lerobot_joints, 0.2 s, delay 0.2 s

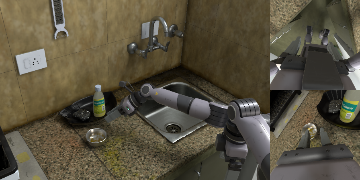R joints 110 -17 117 49 103 50 -38, 753 -260 961, 78 18 -60, 2 -97 -25, 36. L joints 145 21 -99 88 -39 103 -111, 326 86 1105, 0 0 -100, 0 -100 0, 94. Torso joints 221. Camera 519 683 1745, 11 -83 -55, -99 -14 2
{"right_j1.pos": 109.7, "right_j2.pos": -16.7, "right_j3.pos": 117.3, "right_j4.pos": 48.8, "right_j5.pos": 103.5, "right_j6.pos": 50.1, "right_j7.pos": -37.8, "right_grip.pos": 38, "left_j1.pos": 145.5, "left_j2.pos": 21.2, "left_j3.pos": -99.5, "left_j4.pos": 88.4, "left_j5.pos": -38.6, "left_j6.pos": 102.7, "left_j7.pos": -111.2, "left_grip.pos": 100, "t1.pos": 221.4}

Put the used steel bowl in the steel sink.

{"right_j1.pos": 106.1, "right_j2.pos": -20.0, "right_j3.pos": 119.4, "right_j4.pos": 46.4, "right_j5.pos": 113.8, "right_j6.pos": 46.0, "right_j7.pos": -67.9, "right_grip.pos": 35, "left_j1.pos": 145.5, "left_j2.pos": 21.2, "left_j3.pos": -99.5, "left_j4.pos": 88.5, "left_j5.pos": -38.6, "left_j6.pos": 102.7, "left_j7.pos": -111.2, "left_grip.pos": 100, "t1.pos": 221.5}
